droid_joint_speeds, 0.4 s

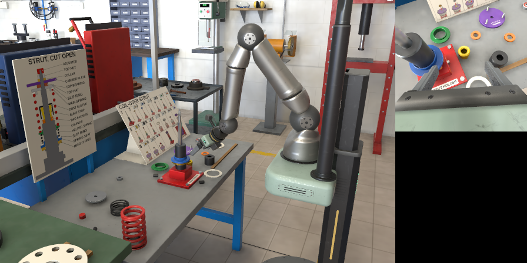R joints -18 30 -4 144 35 -39 -2, 481 26 851, 67 -22 -71, -31 -95 0, 95. Torso joints 502. Base. Camera -172 1387 1483, 41 -84 -34, -90 -44 -1

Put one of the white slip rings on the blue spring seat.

[0.62, 0.18, -0.09, -0.14, -0.80, -0.01, 0.22, 0.08, 0.000, 0.000, 0.000, 0.000]
